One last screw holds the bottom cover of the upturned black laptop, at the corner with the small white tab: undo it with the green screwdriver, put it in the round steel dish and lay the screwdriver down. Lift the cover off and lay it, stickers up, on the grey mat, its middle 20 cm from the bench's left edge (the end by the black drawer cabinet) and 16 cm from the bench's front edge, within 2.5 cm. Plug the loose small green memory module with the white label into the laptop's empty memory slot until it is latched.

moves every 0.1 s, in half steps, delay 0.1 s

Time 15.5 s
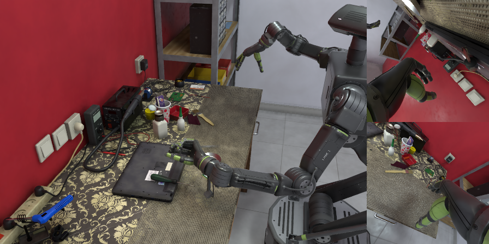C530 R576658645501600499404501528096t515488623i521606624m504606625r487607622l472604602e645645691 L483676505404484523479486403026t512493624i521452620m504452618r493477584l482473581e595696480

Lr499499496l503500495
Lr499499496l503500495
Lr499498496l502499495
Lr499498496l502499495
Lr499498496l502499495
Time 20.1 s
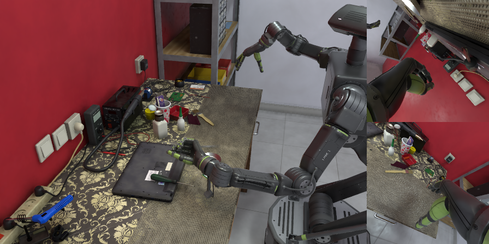C530 R576658645501600499404501528096t515488623i521606624m504606625r487607622l472604602e645645691 L483676505404484523479486403013t516472625i521441622m505447618r489451609l476449602e595696480

L502498500t500532500i500458504m499454507r499454515l495457505
Lt499531498i500468499m499467504r500468505l498463494
Lm500482501r500479500
Lm500487499r500487498l500488495
Lm500491499r500492499
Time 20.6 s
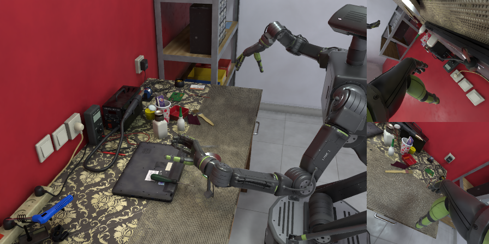C530 R576658645501600499404501528096t515488623i521606624m504606625r487607622l472604602e645645691 L483676505404484523479486403096t515510623i521397625m504402627r487399623l472399604e595696480

L502494502502502498500t500495501i500501500m500501499r500502499l500503502
L509460511520508486500t500483501i500510500m500511499r500512500l500510505
L515420522540514473500m500511500
L497426520548502458500t500487500i500508499m500512500r500512500l500509504
L468460510545486445500i500508499m500512500r500512500l501511502
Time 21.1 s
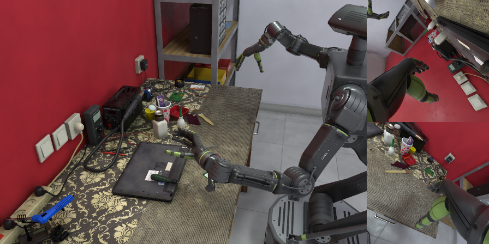C530 R576658645501600499404501528096t515488623i521606624m504606625r487607622l472604602e645645691 L484665508404494526473509404074t515496624i521408626m504406625r487406622l472407608e592693479

L455486504544476439500t500493500i500511500m500512500r500512500l501506501
L455498504542472437500t500494500i500501500m500499500r500504500
L463504507542472437500t501481498i500505500m500501499r500502500l500501500
L470506510543472435500t500499500i500502500m500501500r500502500l500502500
L478510515543472435500t501489499i500510500m500508500r500502500
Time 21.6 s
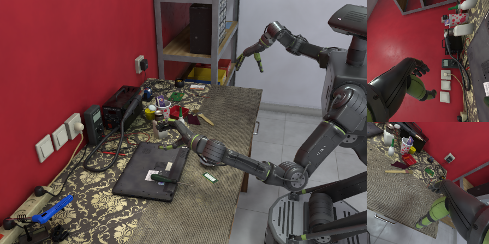C530 R576658645501600499404501528096t515488623i521606624m504606625r487607622l472604602e645645691 L473666510410543512513551415049t515480624i521417625m504416625r487417622l473415609e585685478

L481512520542472437500t500507501i500502500m500503501
L482512518542468443500m500501500
L478510511541460449500
L468510496538448458500
L458508479532436468500
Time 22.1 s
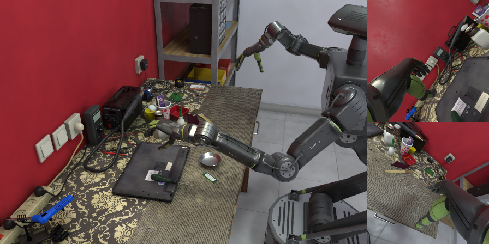C530 R576658646501600499404501528096t515488623i521606624m504606625r487607622l472604602e645645691 L467671513441579514566557451051t515486624i521420625m504420625r487419622l473417609e577679486

L462512469528428473500
L470516466525426475500
L484520470525426475500
L497524473527426475500
L509528479525428475500
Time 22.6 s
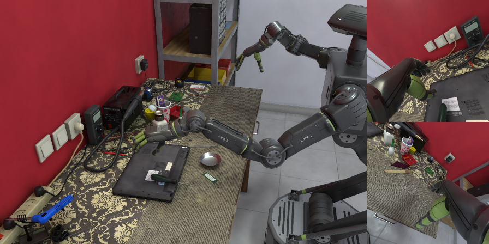C530 R576658646501600499404501528096t515488623i521606624m504606625r487607622l472604602e645645691 L460677504461592504589537526052t515486624i521420625m504420625r487419622l473417609e570674501

L520532484525428475500
L531534492525428475500
L539536495523428475500
L544540489519430478500
L545544480514436482500
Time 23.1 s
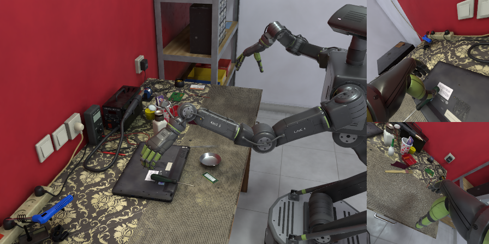C530 R576658646501600499404501528096t515488623i521606624m504606625r487607622l472604602e645645691 L468687502479598506556507582052t515486624i521420625m504420625r487419622l473417609e566666512

L533532482510458487500
L515512492505484495500
hold
hold
hold
hold
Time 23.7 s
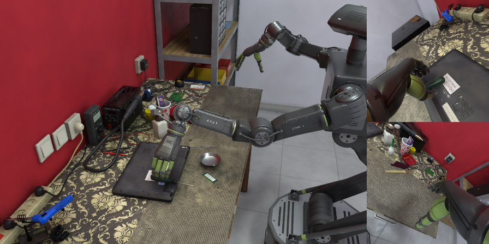C530 R576658646501600499404501528096t515488623i521606624m504606625r487607622l472604602e645645691 L472692499484598507540500592052t515486624i521420625m504420625r487419622l473417609e565665513

hold
L502500498
hold
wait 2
L501510496
L501522494
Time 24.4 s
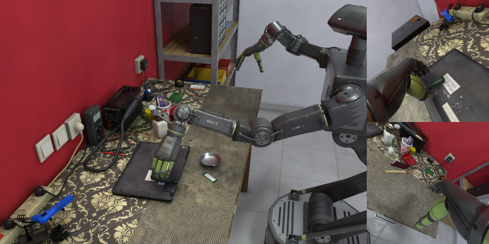C530 R576658646501600499404501528096t515488623i521606624m504606625r487607622l472604602e645645691 L472693499484598507540500592052t515486624i521420625m504420625r487419622l473417609e565665513

L501526494
L501524496
L501520496
L502516498
L502512500
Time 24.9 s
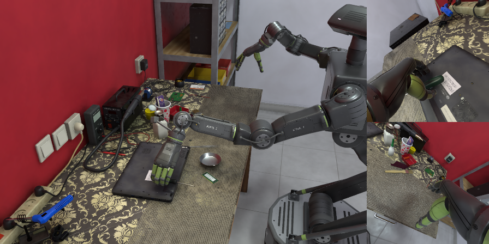C530 R576658646501600499404501528096t515488623i521606624m504606625r487607622l472604602e645645691 L472700498484598507540500592052t515486624i521420625m504420625r487419622l473417609e566667513

L502512500
L502512500
L502512498
L502506498
hold
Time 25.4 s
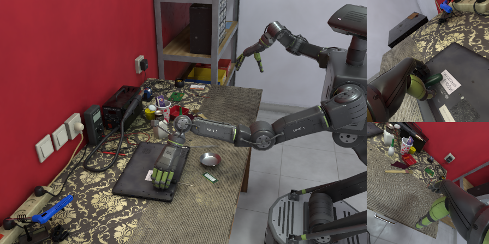C530 R576658646501600499404501528096t515488623i521606624m504606625r487607622l472604602e645645691 L472703498484598507540500592051t515486624i521420625m504420625r487419622l473417609e566668513

hold
L502498500t500495500i500505500m500504501r500505500l500504500
L502496500
L502496500t500495500i500505500m500505500r500505500l500504500
Lt500496500i500505500m500506500r500505500l500504500
Lt500496500i500505500m500506500r500505500l500504500
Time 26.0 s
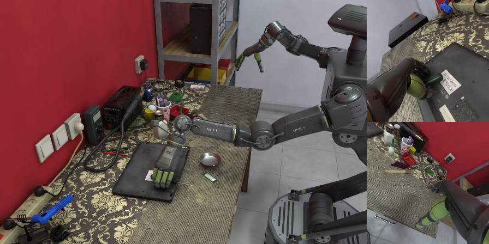C530 R576658646501600499404501528096t515488623i521606624m504606625r487607622l472604602e645645691 L472703498484598507540500592040t515481625i521426626m504425625r488425622l473422609e566668513

Lt500496500i500505500m500505500r500505500l500504500
Lt500496500i500506500m500506500r500505500l500504500
Lt500496500i500506500m500506500r500505500l500504500
Lt500495500i500506500m500506500r500505500l500504500
Lt500495500i500506500m500506500r500505500l500504500
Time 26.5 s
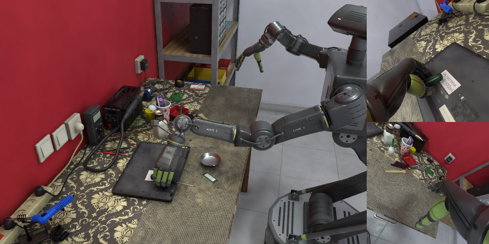C530 R576658646501600499404501528096t515488623i521606624m504606625r487607622l472604602e645645691 L472703498484598507540500592026t515475625i521435626m504434626r488433622l473429609e566668513

Lt499500500i500501500m500506500r500506500l500505500
Lm500506499r500506500l500505500
Lt500494499i500505499m500501499r500507500l500510500
Lt501487497i500507498m500500499
Lt501482496i500508498m500501499r500503500
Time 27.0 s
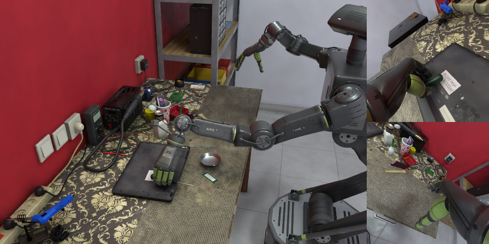C530 R576658646501600499404501528096t515488623i521606624m504606625r487607622l472604602e645645691 L472702498484598507540500592022t515474625i521437626m504438626r488440623l472440610e566668513

L504494501i500509498m500503499
L504486501i500510497m500504498r500502499l500501500
L508474497t501486496i499511497
L515462496500498500500t501488497i499510497
L527466491500492500500t501490497i499508497m500503499
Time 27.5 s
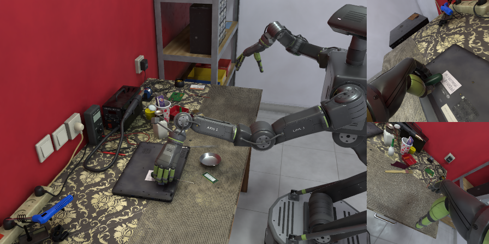C530 R576658646501600499404501528096t515488623i521606624m504606625r487607622l472604602e645645691 L474697498484598507539500592021t515473625i521437626m504438625r488441622l472442609e566668512

L544476487500484500500i500508498r500501500
L559490483500474502500t501488497
L567498480500466502500t501487497i500508498
L573502479500464500500t501486497i499510497
L575502477500462500500t501485497r500502499
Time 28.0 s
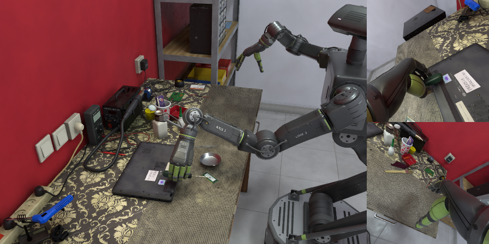C530 R576658646501600499404501528096t515488623i521606624m504606625r487607622l472604602e645645691 L489695493481598503516500599021t516473624i521437626m504438625r487441622l472442609e572680511

L573504477500462500500
L571504479500464500500e523532509
L561512484500472500500r500501500e523530513
L546522488500480500500
L530530490500488500500t500487497
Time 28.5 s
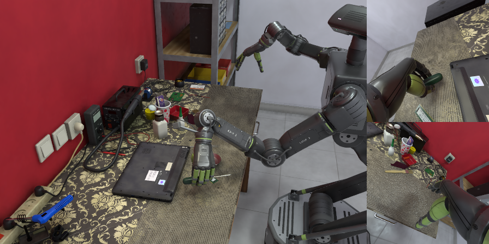C530 R576658646501600499404501528096t515488623i521606624m504606625r487607622l472604602e645645691 L506700487480598497486500599021t515473625i521437626m504438625r487441622l472442609e579689513

L519536494t500490497i500508497m500502499
L510532497
L506524499i500508498
L504516499
L502512498
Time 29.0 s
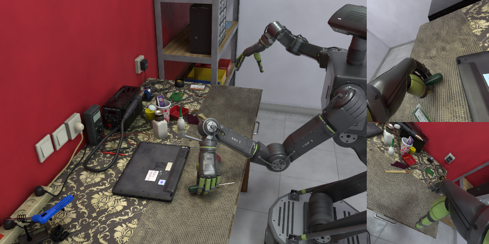C530 R576658646501600499404501528096t515488623i521606624m504606625r487607622l472604602e645645691 L508707487481598497485500599021t515474624i521437626m504438625r487441622l473442609e583694513

L500506498
hold
L502498500
hold
Lt500491498i500507498m500501500
Lt500496499i500503499r500501500
L502500498t500501500i500499500m500499500r500499500l500499500
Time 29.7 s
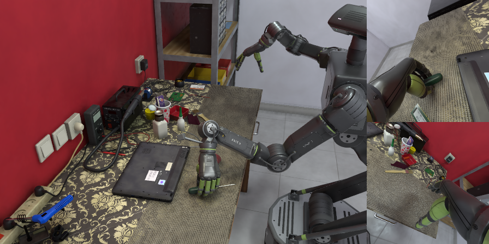C530 R576658646501600499404501528096t515488623i521606624m504606625r487607622l472604602e645645691 L508708487481598497485500599022t515474624i521437626m504438625r487441622l473442609e583694513

Lt500503500i500497500m500497500r500497500l500497500
Lt500504500i500495500m500495500r500495500l500495500
Lt500513500i500484499m500485500r499478500l500484500
Lt500512500m500485500r500478499l499484501
Lt500507500r501482498l500487500
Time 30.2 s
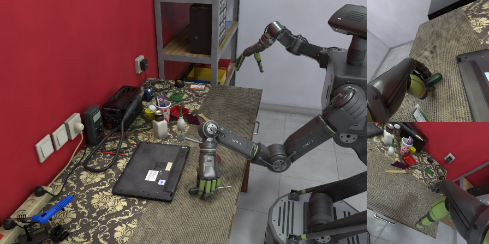C530 R576658646501600499404501528096t515488623i521606624m504606625r487607622l472604602e645645691 L508708487481598497485500599048t515486624i521422625m504424625r487423622l472427610e583694513

Lt500501500i500497500r501491498l500490499
Lr500499500
Lm500499500r500503501
hold
Lm500498500
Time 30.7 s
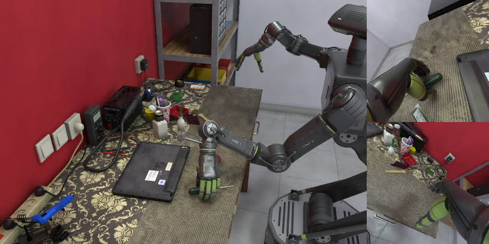C530 R576658646501600499404501528096t515488623i521606624m504606625r487607622l472604602e645645691 L508708487481598497485500599052t515487624i521419625m504420625r488419622l472417609e583694513

hold
hold
L500486500500506500500
L500472500500510500500
L502466498500512500500m500501500
L502468498500518500500
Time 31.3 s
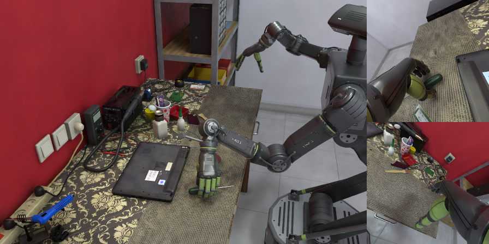C530 R576658646501600499404501528096t515488623i521606624m504606625r487607622l472604602e645645691 L508704487481598498492500600053t515487624i521419625m504419625r488419622l472417609e583694512

L500474500499544496500
L500478500497574492500e521520476
L501482496497586492500e524522473
L501482496497588492500e521516460
L500484498497588492500e516508450
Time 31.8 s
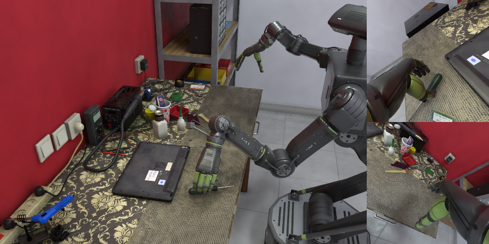C530 R576658646501600499404501528096t515488623i521606624m504606625r487607622l472604602e645645691 L508699487487599505546501589052t515487624i521419625m504420625r488419622l472417609e587698504

L498488498497588494500e515502445
L500492498497590496500e517498434
L500492500496590498500e515492433
L502496500498588498500
L500496500498588498500
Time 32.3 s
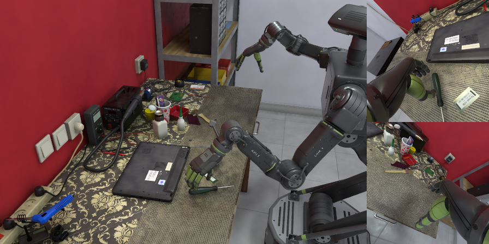C530 R576658645501600499404501528096t515488623i521606624m504606625r487607622l472604602e645645691 L508696487497600506597501524052t515487624i521419625m504420625r488419622l472417609e591696488

L500498500498590498500
L500498498500588498500
L502502498502588498500
L502506498502590498500
L502506498502588498500
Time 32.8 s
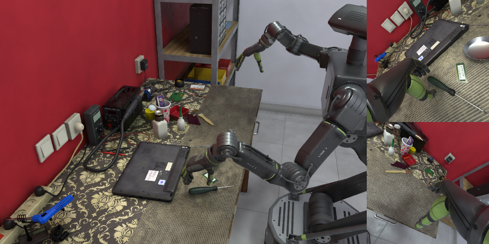C530 R576658645501600499404501528096t515488623i521606624m504606625r487607622l472604602e645645691 L508696487503600504582499443052t515487624i521419625m504420625r488419622l472417609e586686477

L502506500502588498500
L504506501502588498500
L504504501502584498500
L504500499502552500500
hold
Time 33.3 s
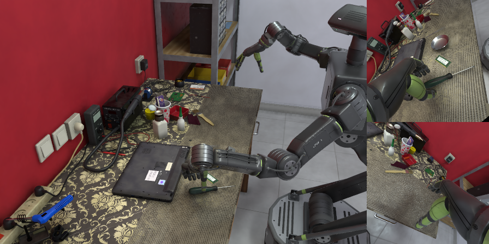C530 R576658645501600499404501528096t515488623i521606624m504606625r487607622l472604602e645645691 L508698487507600501517500401052t515487624i521419625m504420625r488419622l472417609e575668478

R504498501
L502498500
hold
hold
L499498504
hold
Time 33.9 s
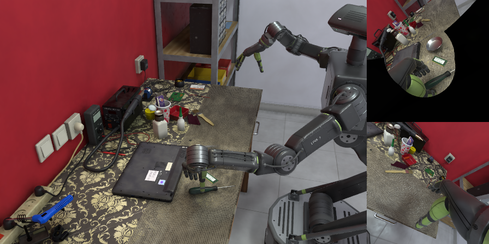C530 R576658645501600499404501528096t515488623i521606624m504606625r487607622l472604602e645645691 L508699487507600501515500401052t515487624i521419625m504420625r488419622l472417609e574668478

hold
hold
L503508504500498502500
L505518509500496502500
L507522509500496502500
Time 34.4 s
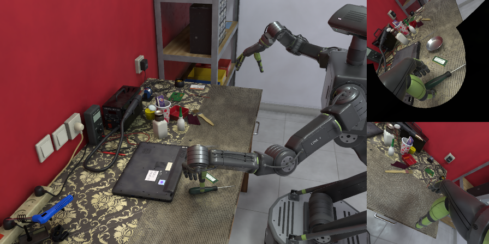C530 R576658646501600499404501528096t515488623i521606624m504606625r487607622l472604602e645645691 L508701488506600501516500401052t515487624i521419625m504420625r488419622l472417609e576671478

L507520507
L504518502500498502500
L502514500
L502512500
L502512500
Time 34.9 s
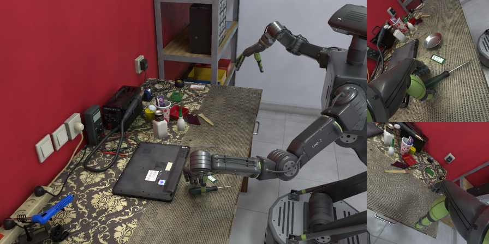C530 R576658645501600499404501528096t515488623i521606624m504606625r487607622l472604602e645645691 L509706489505600501518500402052t515487624i521419625m504420625r488419622l472417609e578674478

L502512500
L502510500
L502506500
hold
hold
L502500500t500495500i500505500m500504501r500505500l500505500
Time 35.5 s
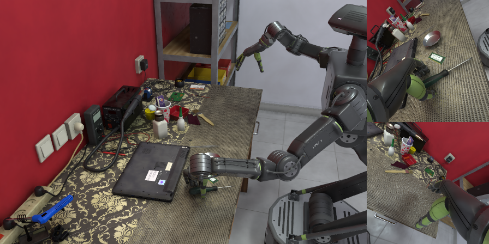C530 R576658646501600499404501528096t515488623i521606624m504606625r487607622l472604602e645645691 L509708489504600502518501402052t515487624i521419625m504420625r488419622l472417609e578675478

L502498500
Lt500495500i500505500m500504500r500505500l500505500
L504498499t500496500i500505500m500505500r500505500l500505500
Lt500496500i500505500m500505500r500505500l500506500
Lt500496500i500505500m500505500r500505500l500505500
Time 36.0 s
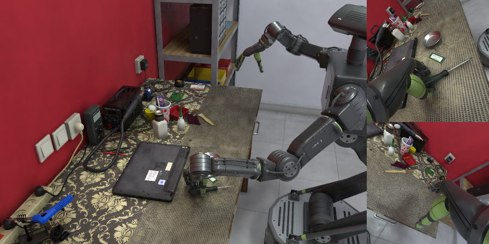C530 R576658645501600499404501528096t515488623i521606624m504606625r487607622l472604602e645645691 L509708489505600501518500402037t515479625i521428625m504427625r488428622l472427609e578675478

L502498500t500496500i500505500m500505500r500505500l500505500
Lt500496500i500505500m500505500r500505500l500505500
Lt500495500i500505500m500505500r500505500l500505500
L502498498t500495500i500505500m500505500r500505500l500505500
Lt500500499i500505500m500505500r500505500l501505500
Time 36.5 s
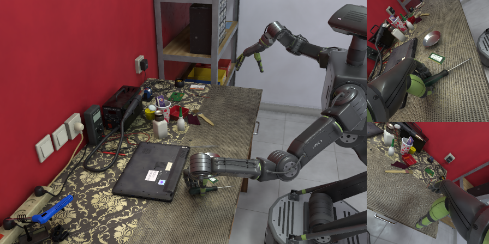C530 R576658645501600499404501528096t515488623i521606624m504606625r487607622l472604602e645645691 L509708488505600501518500402025t515474625i521435626m504434625r488435622l472434609e578675478

Lt500501500i500503500m500505500r500505500l501505500
Li500500499m500505500r500499500l500505500
Li500499500m500505500r500498500l500505500
Lt500497500i500501500m499500500r500501500
L502498500t500492498i500504499m500500499r500501500l500501500
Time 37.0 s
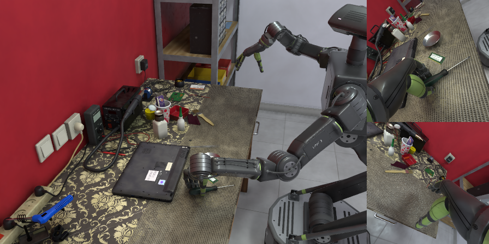C530 R576658646501600499404501528096t515488623i521606624m504606625r487607622l472604602e645645691 L509708488505600501518500402024t515476625i521436626m504439626r488436622l473441609e578675478

Lt500487497i500506498m500502498r500502499
Lt501485496i499507498m501504498r500502499
Lt501487497
Li499508498r500501500
Lt500488497i500508498
